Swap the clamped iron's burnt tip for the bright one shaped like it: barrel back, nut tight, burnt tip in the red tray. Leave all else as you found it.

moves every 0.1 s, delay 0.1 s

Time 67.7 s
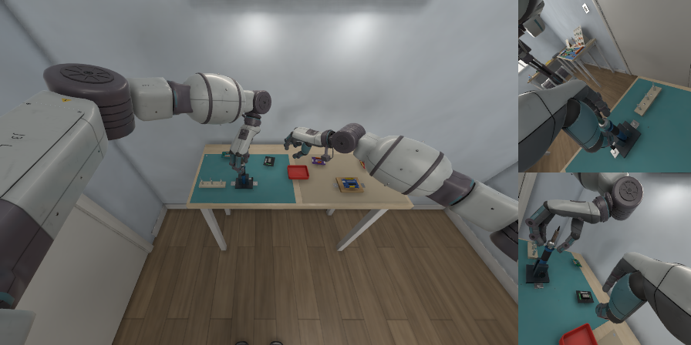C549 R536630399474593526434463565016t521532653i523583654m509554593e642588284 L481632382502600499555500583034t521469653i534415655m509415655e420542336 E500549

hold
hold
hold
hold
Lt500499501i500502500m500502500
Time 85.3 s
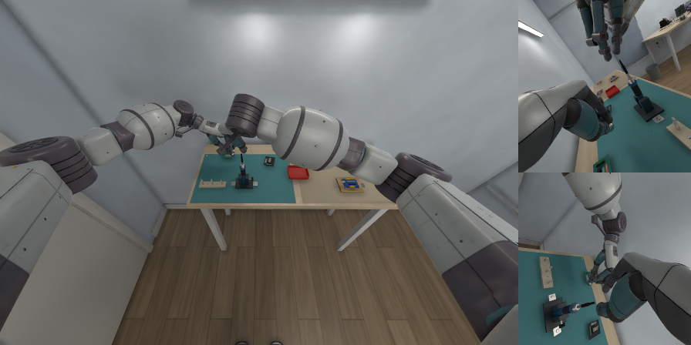C549 R481610383522594527435493576012t521535653i523581655m509554593e594587323 L462638413534594497406534507000t519449652i534434655m508437653e385571318 E500549

R503514494
R503517495
R501514497
R500514498
R500513499
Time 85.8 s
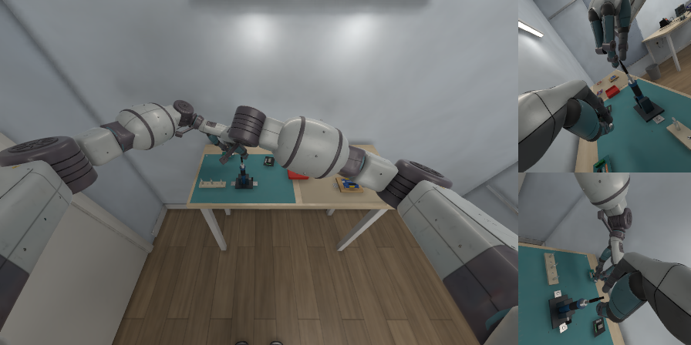C549 R481618381522594527435493576012t521535653i523581655m509554593e596592320 L462638413534594498406534507000t519449652i534434655m508437653e385571318 E500549

R500513500
R500512500
R500508500
hold
hold
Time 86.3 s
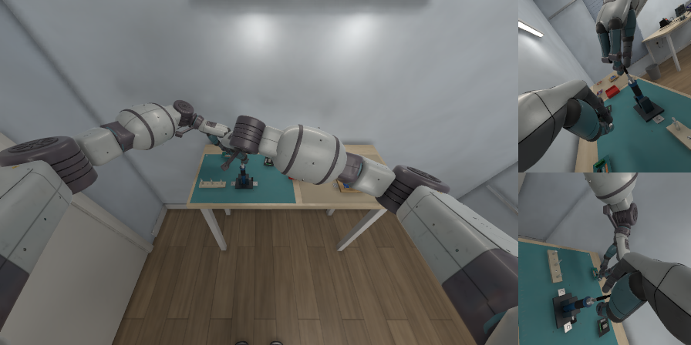C549 R482622381522594527435493576012t521535653i523581655m509554593e596594318 L462638413534594498406534507000t519449652i534434655m508437653e385571318 E500549

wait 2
Rt500503500i500496500
Rt500505500i501494500
Ri501494500
Rt500504500i501494500
Rt500504500i501494500
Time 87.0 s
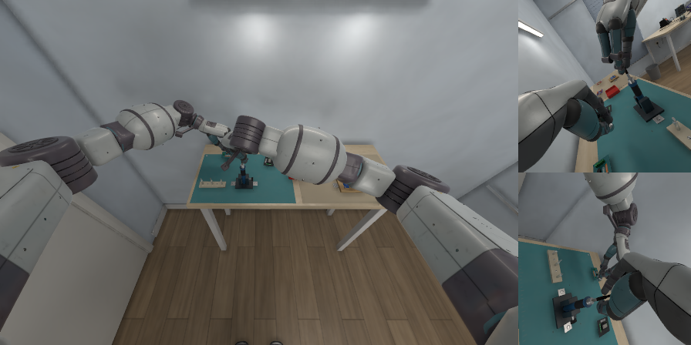C549 R482622381522594527435493576004t521540653i524574655m509554593e596594318 L462638413534594497406534507000t519449652i534434655m508437653e385571318 E500549

Rt500504500i501494500
Rt500504500i501494500
Rt500504500i500495500
Rt500502500i500499499 Lt503494498
Rt500502499i500495498m500500499
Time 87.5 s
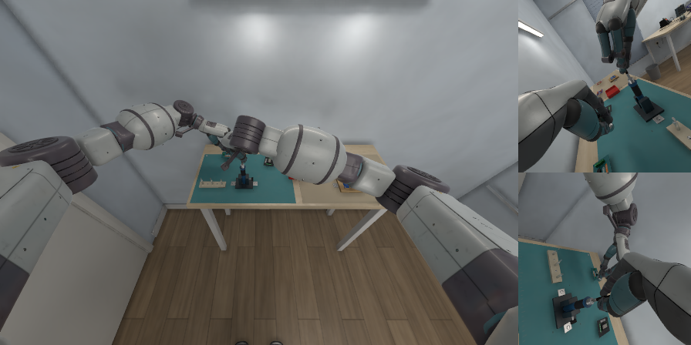C549 R481622381522594527435493576000t521544654i524569656m509554593e596594319 L462638413534594497406534507000t519449652i534434655m508437653e385571318 E500549

R501497500m500500497
R501492500m500500496e501493503
R501485500i500498499e501490505
R502479499e500490506
R508479500500501501500e506491503
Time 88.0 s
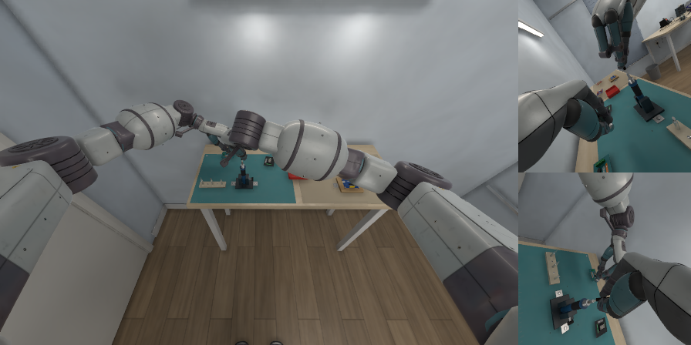C549 R482618381522594527435493576000t521542653i525566655m509554589e596592320 L462638413534594497406534507000t520448652i534434655m508437653e385571318 E500549

R518480505500502503500
R531487509500502505500
R544498511499503507500
R552506513499504509500e547503469
R553509514499504510500e547502466
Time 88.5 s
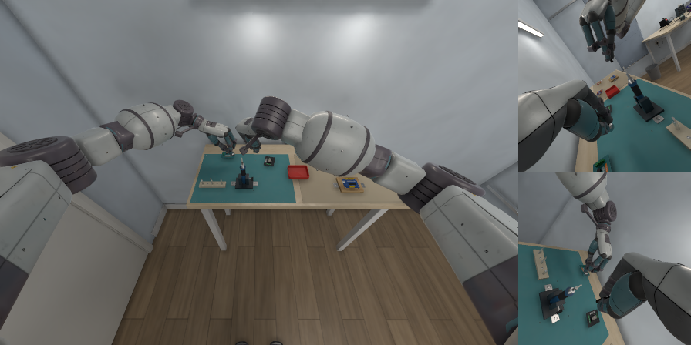C549 R500612385513596526440487579000t521542653i525565655m509554589e613589312 L462638413534594497406534507000t520448652i534434655m508437653e385571318 E500549

R552512513499504509500e543502465
R550517512499504509500e540503465
R549520513500504509500e536503465
R548524513500504508500e531503466
R546526512500504508500e527502467
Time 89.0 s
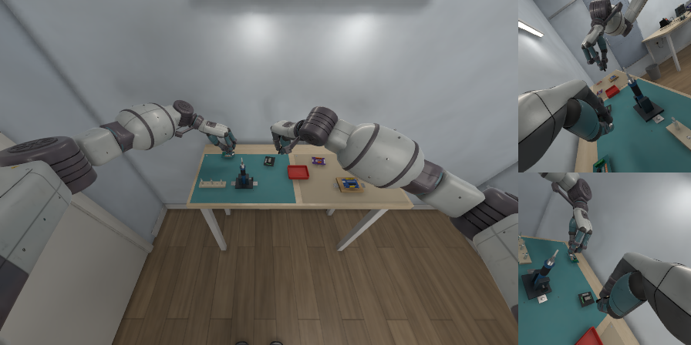C549 R526621392499597524449479583000t521541653i525565655m509554589e634590293 L462638413534594498406534507000t520448652i534434655m508437653e385571318 E500549

R544529511500503508500
R541532510500503507500
R535533509499503506500
R525534506500502504500
R511534503
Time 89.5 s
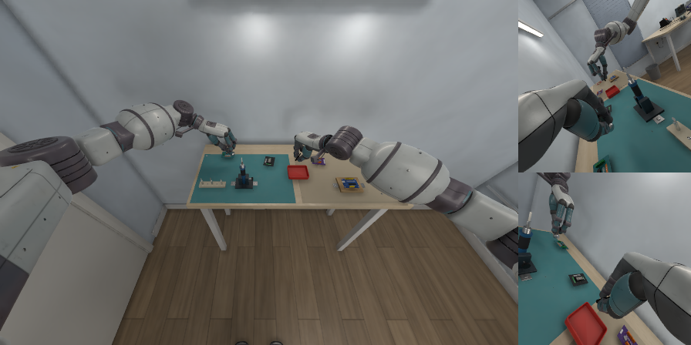C549 R546639397488597523456474586000t521541653i525565655m509554589e643593280 L462638413534594498406534507000t520448652i534434655m508437653e385571318 E500549

R502527500
R499512500
hold
hold
R500500499
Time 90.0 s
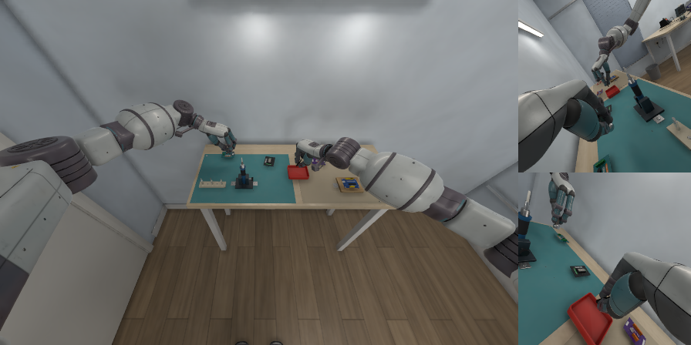C549 R546645398488596524456473586000t520541653i525565655m509554589e642596278 L462638413534594498406534507000t520448652i534434655m508437653e385571318 E500549

hold
hold
hold
R501508498
R501516496499501500500e500503497
R501519496
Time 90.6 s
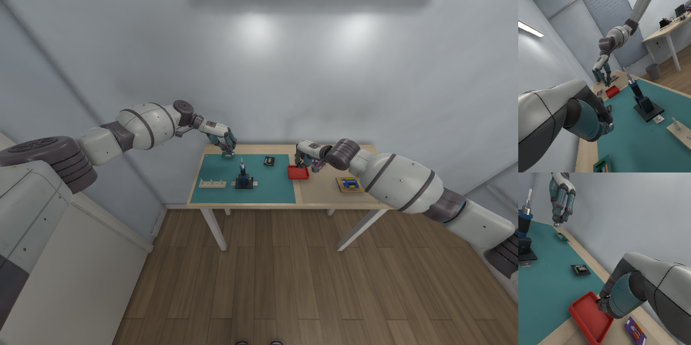C549 R547649397489597523457474586000t520541653i525565655m509554589e642597278 L462638413534594497406534507000t520448652i534434655m508437653e385571318 E500549

R501515498
R500514499
R500513500
R500512500
R500511499
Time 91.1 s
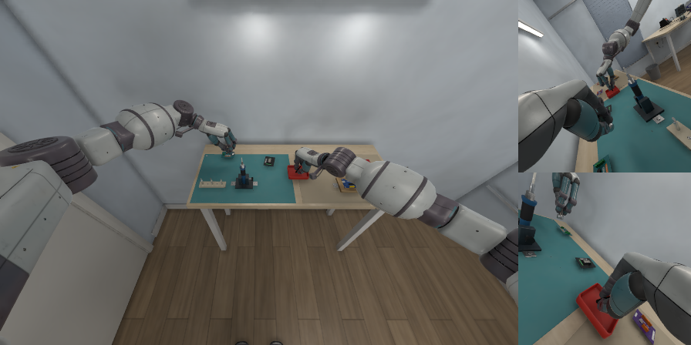C549 R547657396489597523457474587000t520541653i525565655m509554589e641599276 L462638413534594497406534507000t520448652i534434655m508437653e385571318 E500549

R500507500
hold
hold
hold
Rt501502499
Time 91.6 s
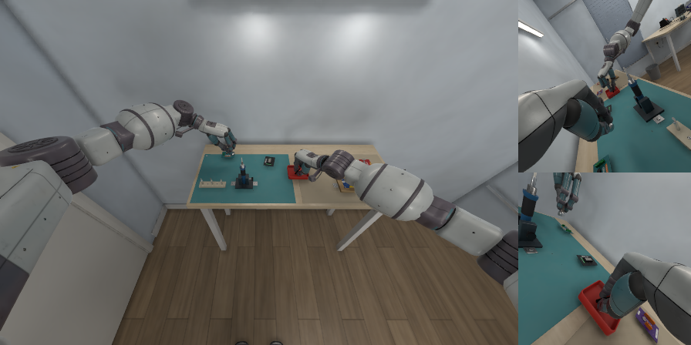C549 R547658396489597523457474587000t520542653i525565655m509554589e640600276 L462638413534594498406534507000t520448652i534434655m508437653e385571318 E500549

Rt500499500
hold
Ri499503501
Rt500501500
Rt501500500i499504501
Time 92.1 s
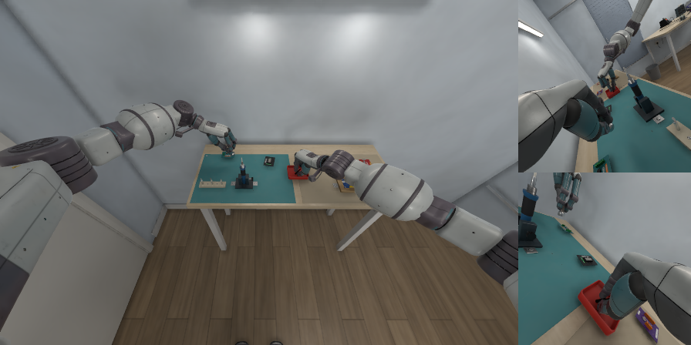C549 R547658396489597523457474587000t520539654i525566655m509554589e640600276 L462638413534594497406534507000t520448652i534434655m508437653e385571318 E500549

Rt500496500i499506501
Rt501493499i499510500m500500502
Rt501491499i498515500m500500503
Rt501494500i499513499m500500503
Rt500498500i499506499
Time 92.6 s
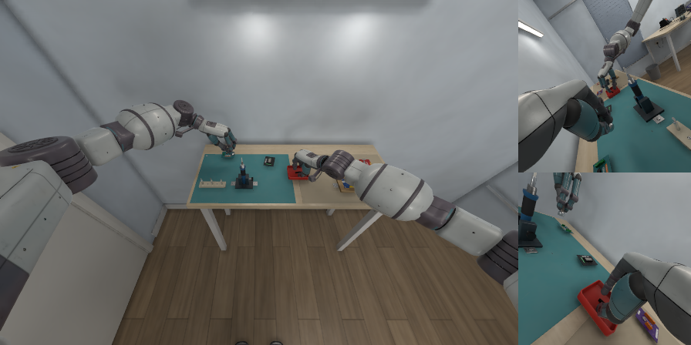C549 R547658396489597523457474587015t521531653i523579655m509554592e640600276 L462638413534594497406534507000t520448652i534434655m508437653e385571318 E500549

hold
R500491500m500500501
R500474500t500501500
R498462500t500502500
R494458499t500502500
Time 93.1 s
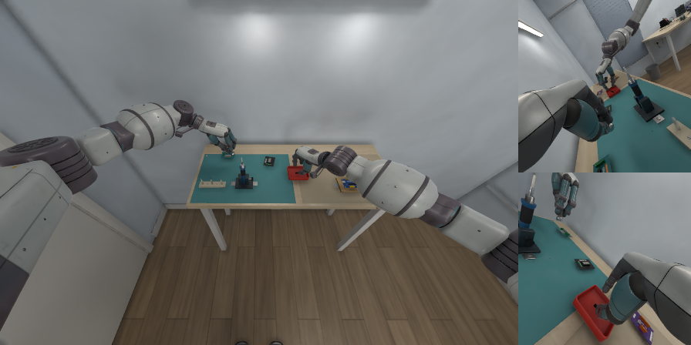C549 R547649396489597523457474587015t521532653i523580655m509554593e642597277 L462638413534594498406534507000t520448652i534434655m508437653e385571318 E500549

R483461497500500498500t500503500e499488513 Lt502494498i499505499
R470464496500500496500t500503500
R459468495500499496500
R455470494500499496500
R454470493500500495500
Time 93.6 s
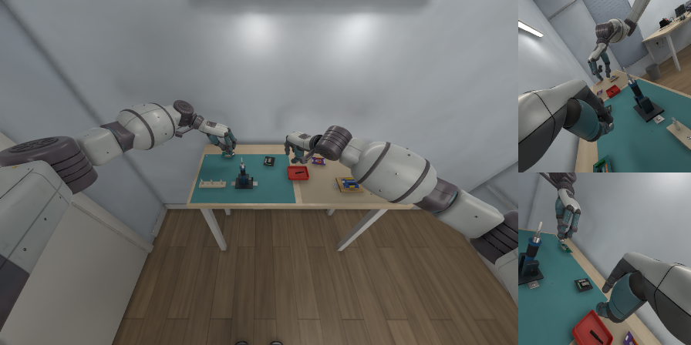C549 R530630394494597524455476586011t521535653i523580655m509554593e635595288 L462638413534594497406534507000t520448652i535434656m508437653e385571318 E500549

R455471493500500495500e470499534
R455471493500500495500e469496535
R455471493500500495500
R454472493499500495500
R452475493499500494500
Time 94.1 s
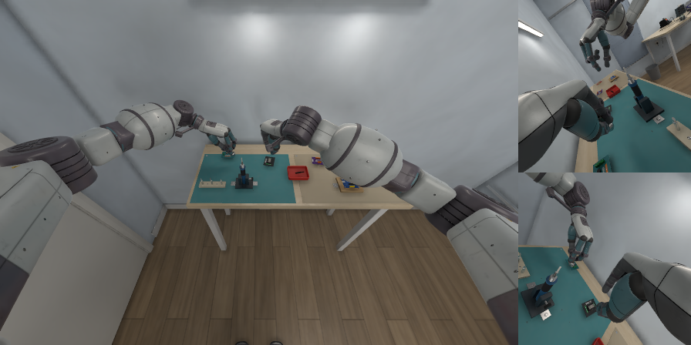C549 R506614390503597523453481586011t521535653i523580655m509554593e617594306 L462638413534594497406534507000t520448652i535434656m508437653e385571318 E500549

R450479493500500494500e455492534
R449485493500499495500e453492532
R448491492500499494500e451494528
R447498492500500494500e448497525
R447504492500500495500e448498520
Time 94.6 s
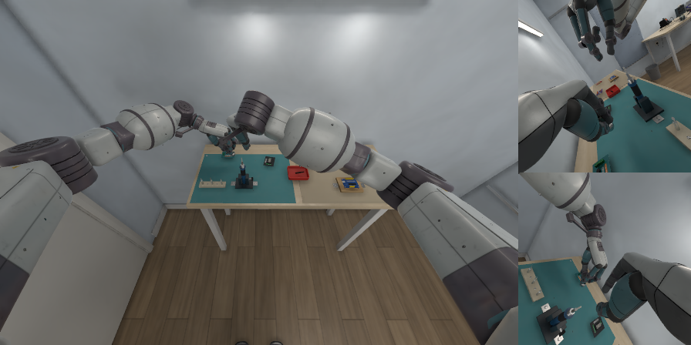C549 R478607386513596523451486586011t521535653i523580655m509554593e591591322 L462638413534594498406534507000t520448652i535434656m508437653e385571318 E500549

R449515492500500495500e450502515
R453523493501500495500
R458531493501499495500
R462536494500499496500
R465539495500500497500e466512498
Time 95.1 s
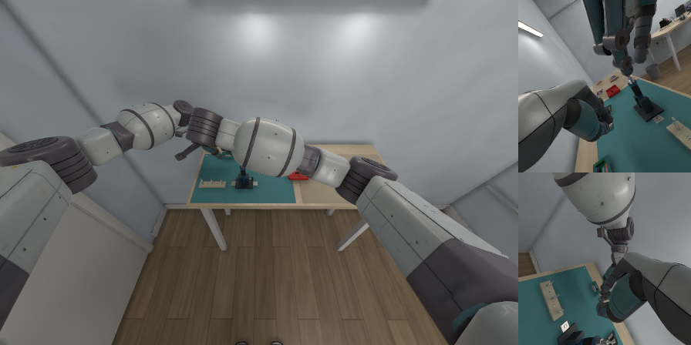C549 R454621382522595523450491586011t521535653i523580655m509554593e566595326 L462638413534594497406534507000t520448652i535434656m508437653e385571318 E500549

R469541495501500497500e470512496
R473540496501500498500e475514494
R482539497500499499500e483515493
R492536498e493514492
R499526499
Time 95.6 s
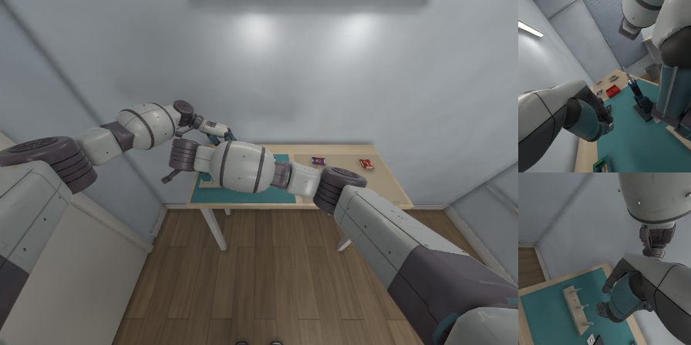C549 R442642380527594523449494586011t521535653i523580655m509554593e554602323 L462638413534594497406534507000t520448652i535434656m508437653e386571318 E500549

R501512500
hold
R500500500500500500500
hold
hold
